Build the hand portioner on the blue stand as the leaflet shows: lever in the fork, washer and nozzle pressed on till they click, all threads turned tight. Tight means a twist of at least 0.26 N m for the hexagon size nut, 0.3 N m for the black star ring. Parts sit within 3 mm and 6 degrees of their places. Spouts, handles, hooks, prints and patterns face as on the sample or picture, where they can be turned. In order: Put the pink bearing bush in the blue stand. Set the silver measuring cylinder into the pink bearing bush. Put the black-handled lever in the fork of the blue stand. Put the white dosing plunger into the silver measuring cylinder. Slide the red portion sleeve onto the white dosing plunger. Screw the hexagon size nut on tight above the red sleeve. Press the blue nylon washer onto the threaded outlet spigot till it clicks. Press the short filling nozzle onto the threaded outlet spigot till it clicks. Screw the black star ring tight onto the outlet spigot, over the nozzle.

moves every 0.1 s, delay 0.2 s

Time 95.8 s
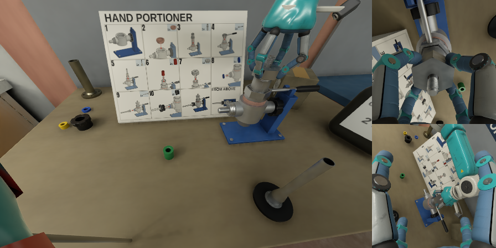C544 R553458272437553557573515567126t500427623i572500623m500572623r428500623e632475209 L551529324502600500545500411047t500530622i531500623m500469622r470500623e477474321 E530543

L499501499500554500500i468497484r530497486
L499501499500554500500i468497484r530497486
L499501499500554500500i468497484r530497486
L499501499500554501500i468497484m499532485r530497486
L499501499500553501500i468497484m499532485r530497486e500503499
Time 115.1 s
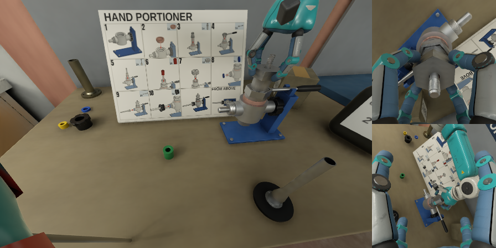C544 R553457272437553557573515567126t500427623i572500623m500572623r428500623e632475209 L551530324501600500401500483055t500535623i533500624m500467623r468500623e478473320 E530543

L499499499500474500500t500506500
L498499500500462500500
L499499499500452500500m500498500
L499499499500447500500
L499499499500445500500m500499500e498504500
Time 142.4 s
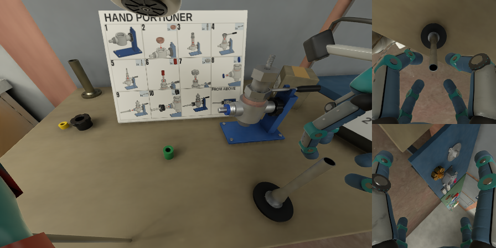C544 R641502250560564548565426517126t500427623i572500623m500572623r428500623e632471156 L552539270500600500518500598045t500529623i528500623m500471623r471500623e490492307 E530543

L499530500t500496501i495500500m500504501r504500501
L499528499i495500500m500504501r504500501
L500520499t500496500i495500500m500504500r505500500
L500511499t500494500i495500500m500506500r506500500
L499504500t500494500i495500500m500506500r506500500
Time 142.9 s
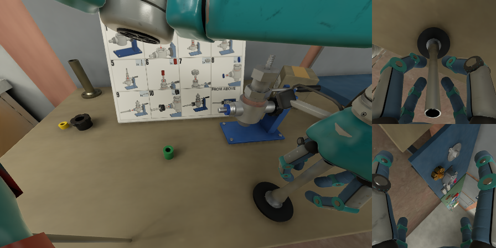C544 R641502250560564548565426517126t500427623i572500623m500572623r428500623e632471156 L552555270500600500518500598034t500523623i522500623m500476624r477500624e488500304 E530543

Lt500495500i494500500m500505500r506500500
Lt500495500i494500500m500506500r506500500
Lt500495500i494500500m500506500r506500500
Lt500495500i494500500m500506500r506500500
Lt500495500i494500500m500506500r506500500
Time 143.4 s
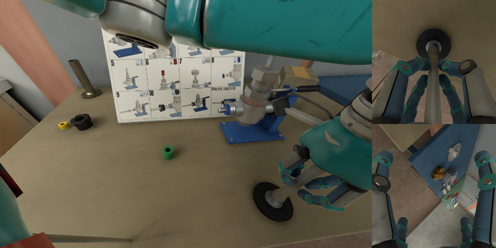C544 R641502250560564548565426517126t500427623i572500623m500572623r428500623e632471156 L552557270500600500518500598019t500515623i514500624m500483624r484500624e488502304 E530543

Lt500495499i498500499m500506499r507500499
Lt500499499i497500498m500503499r503500498
Lt500490494i483500490m500516491r517500490
Lt500482488i472500481m500526482r527500481
Lt500481488i471500480m500527481r528500480
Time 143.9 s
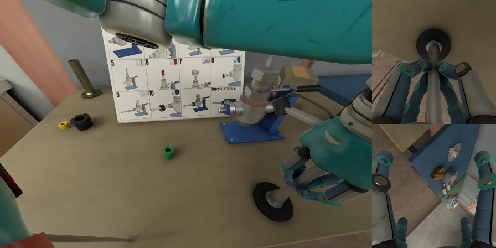C544 R641502250560564548565426517126t500427623i572500623m500572623r428500623e632471156 L552557270500600500518500598011t500512624i512500624m500488624r488500624e488502304 E530543

hold
L500498499i473500481m500525482
L500494499
L500489499
L500484500
L499481500500498499500
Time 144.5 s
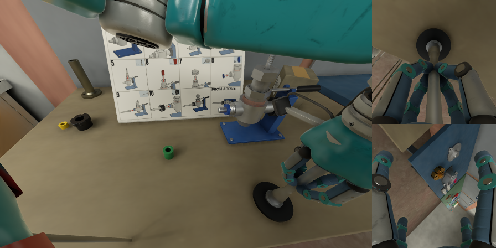C544 R641502250560564548565426517126t500427623i572500623m500572623r428500623e632471156 L552557270500600500518500598007t500510623i510500623m500489623r489500623e488502304 E530543

L498477501500493495500t500480487i470500478m500528479r530500477
L497474504500488492500t500478485i467500474m500531475r533500473
L494474508499483488500t500476482i465500470m500533471r535500469
L491475513498478485500
L487479518496475483500
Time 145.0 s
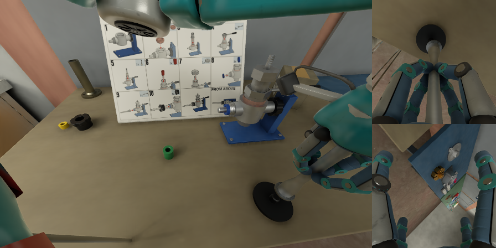C543 R641502250560564548565426517126t500427623i572500623m500572623r428500623e632471156 L551546271507600500508499600007t500510623i510500623m500489623r489500623e486498308 E530543

L484484522495474482500m500533472r535500470
L481490524493475481500
L479494524491476482500
L477498524490476482500
L476500524488477481500
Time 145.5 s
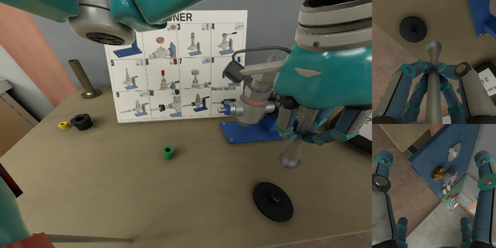C544 R641502250560564548565426517126t500427623i572500623m500572623r428500623e632471156 L545536282538592503464512593007t500510622i510500623m500490623r490500623e465505318 E530543

L475501523487479481500
L474503522486480481500e436530479
L473504520484480481500
L472504519482481481500
L472505518481484481500
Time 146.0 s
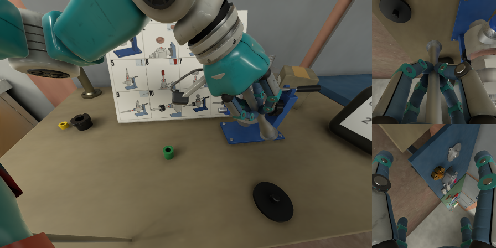C544 R641502250560564548565426517126t500427623i572500623m500572623r428500623e632471156 L531537296570572506440553560007t500510622i510500623m500490623r490500623e424523311 E530543

L472506517480485480500
L472506516480486480500
L471507515479488480500
L472507514479490481500t500481488i471500479m500527480r529500479
L475506512480492482500t500483489i473500481m501525482r527500481
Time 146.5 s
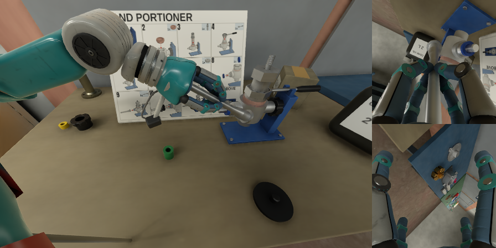C544 R641502250560564548565426517126t500427623i572500623m500572623r428500623e632471156 L517539305588547507452586520007t500510622i510500623m500490623r490500623e399527295 E530543

L481505509484494486500
L486504506488496489500
L488505506489497490500
L485508510487496490500e506455539
L483511511485497488500e508475523
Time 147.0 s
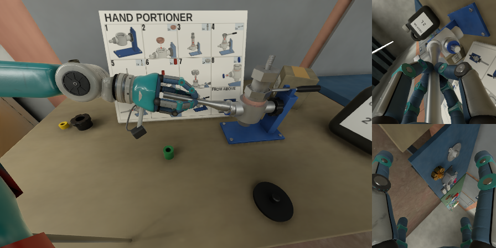C543 R640502250560564548565426517126t500427623i572500623m500572623r428500623e632471156 L505543312598521508481596482007t500510622i510500623m500489623r490500623e384508300 E530543

L487518508486499487500e511497512
L491524509488499489500
L498524509491500493500
L503521507495500496500
L503512504
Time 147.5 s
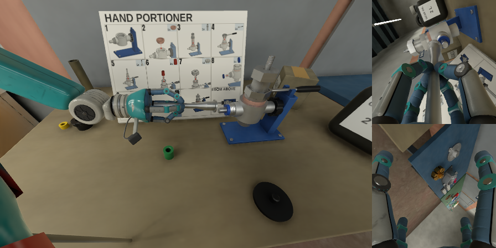C543 R640502250560564548565426517126t500427623i572500623m500572623r428500623e632471156 L498552318599504510500591460007t500510622i510500623m500489623r490500623e389504306 E530543

hold
hold
hold
hold
hold
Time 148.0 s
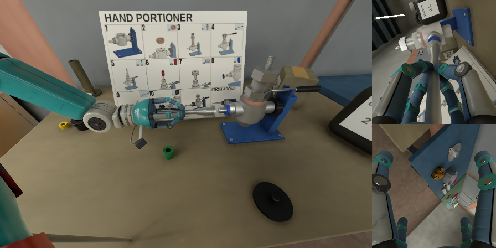C543 R641502250560564548565426517126t500427623i572500623m500572623r428500623e632471156 L499558320600501509504590456007t500510622i510500623m500489623r490500623e393508307 E530543

L500499500
hold
L500499500
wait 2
L503499499500501499500
L506499500
L507499500500501499500
L506498500
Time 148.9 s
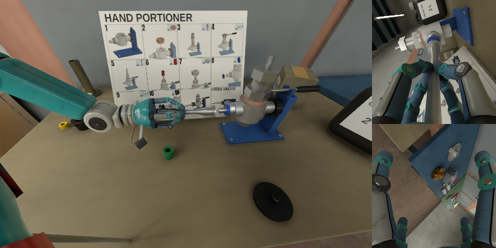C543 R641502250560564548565426517126t500427623i572500623m500572623r428500623e632471156 L500558320600500509504590456007t500510622i510500623m500489623r490500623e394509307 E530543

L506498500
L506498501
L507499501
L508499500
L508499500t500482488i472501479m501527480r529501479
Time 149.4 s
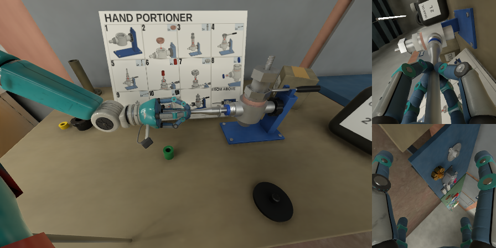C543 R641502250560564548565426517126t500427623i572500623m500572623r428500623e632471156 L503558320600499508504589456007t500510622i510500623m500489623r490500623e396510308 E530543

L510498500t500479486i469501476m501529477r531501475
L512497501t500477484i466501472m501532474r534501472
L510498501t500476483i465501470m501533472r535501470
L512497501i465501470m501533472r535501470
L515496501i465501470m501533472r535501470
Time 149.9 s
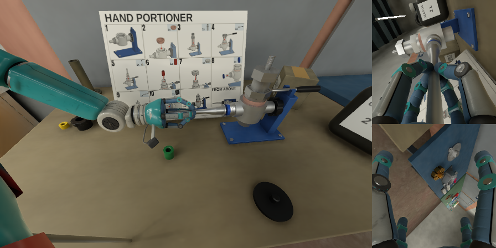C543 R641502250560564548565426517126t500427623i572500623m500572623r428500623e632471156 L507558321600500508504589456007t500510622i510500623m500490622r490500623e399512308 E530543

L517496501
L516497501
hold
hold
hold
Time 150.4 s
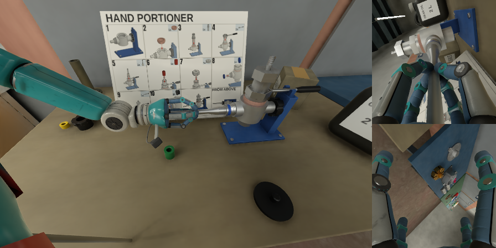C543 R641501250560563548564425517126t500427623i572500623m500572623r428500623e633471156 L509559321600500508504589455007t500510622i510500623m500490622r490500623e401513309 E530543

L509496502
L505496501
L502497501
L499497500
L498498500
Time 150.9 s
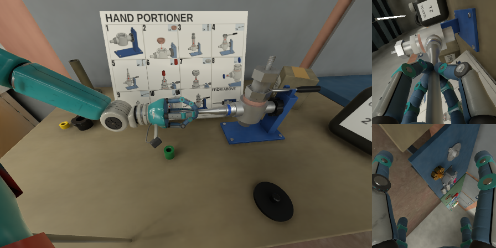C543 R641502250560564548565426517126t500427623i572500623m500572623r428500623e632471156 L508558321600500508504589455007t500510622i510500623m500490622r490500623e399512309 E530543

L497498500
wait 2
L498499500t500481487i472500479m500527480r528500479
L499499500t500493497i489500495m500510495r511500495
Lt500501500i501500500m500499500r499500500
Lt500502500i502500500m500498500r498500500
Lt500503499i503500499m500497499r497500499
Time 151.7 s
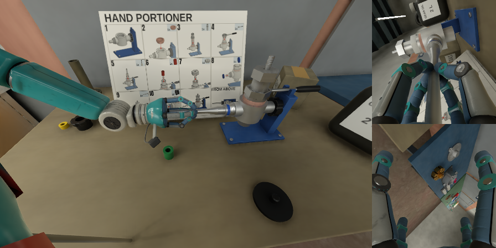C543 R641502250560564548565426517126t500427623i572500623m500572623r428500623e632471156 L507558321600500508504589456008t500511623i511500624m500489623r489500623e399512308 E530543

Lt500504499i503500499m500497499r497500499
Lt500510500i510500500m500491500r490500500
Lt500508501i509500500m500492501r492500500
Lt500505501i507500500
Li503500500
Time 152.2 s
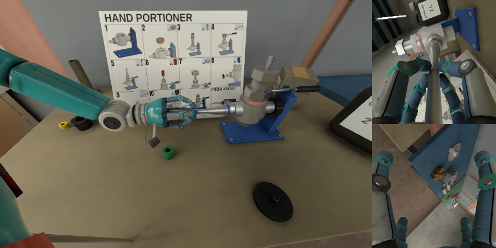C543 R641502250560564548565426517126t500427623i572500623m500572623r428500623e632471156 L507558321600499508504589456022t500518623i517500623m500483622r483500623e399512308 E530543

L494499499
L486499498
L478499497
L473499496
L470499496e485487497
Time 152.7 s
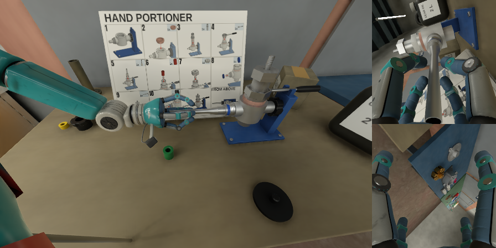C544 R641502250560564548565426517126t500427623i572500623m500572623r428500623e632471156 L504558321600500508504589456029t500521623i522500623m500479623r479500623e397511308 E530543

L470499496e485486497
L474498497e487488496
L479499497e490491496
L487499498
L495499499
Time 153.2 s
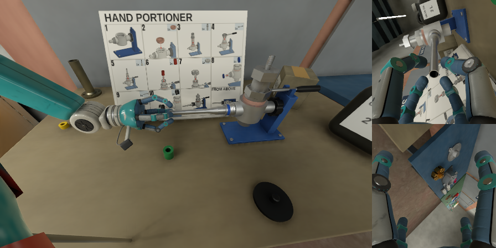C544 R641502250560564548565426517126t500427623i572500623m500572623r428500623e632471156 L489558319600500508504590456029t500521623i522500623m500479623r479500623e388504306 E530543

hold
hold
B500500502
B500500510
B500500526
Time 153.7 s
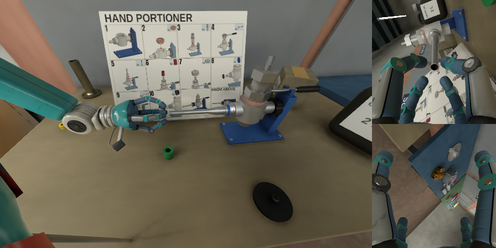C543 R640502250560564548565426517126t500427623i572500623m500572623r428500623e632471156 L486558319600500508504590456029t500521623i522500623m500479623r479500623e387503305 E530543

L499499499 B500500542
R499498501 L498499499 B500501554
B500502563
B500503570
R500499500 L499499500 B501505571
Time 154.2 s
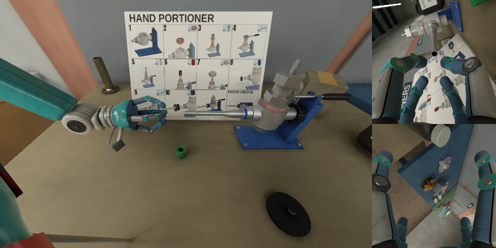C543 R640502251560564548565426517126t500427623i572500623m500572623r428500623e630472153 L486558319600500508504590456029t500521623i522500623m500479623r479500623e389503308 E530543

B501506567
B501508560
B501509550
L501499500 B501510536
R500499499 B500512520
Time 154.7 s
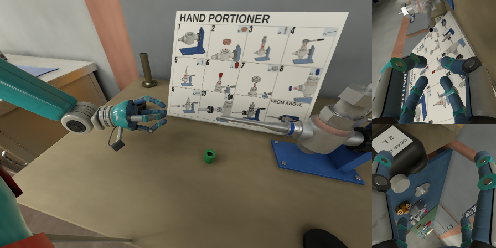C543 R640502251560564548565426517126t500427623i572500623m500572623r428500623e631472154 L485558319600500508504590456029t500521623i522500623m500479623r479500623e389503307 E530543

R500499499
R500499497 L501498499
hold
hold
hold
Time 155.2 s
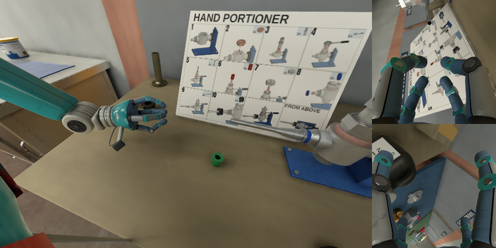C543 R641502250560564548565426517126t500427623i572500623m500572623r428500623e632471156 L486558319600500508504590456029t500521623i522500623m500479623r479500623e387503305 E530543

B500500500 E499500
E484496
E456490
E426484
E408481
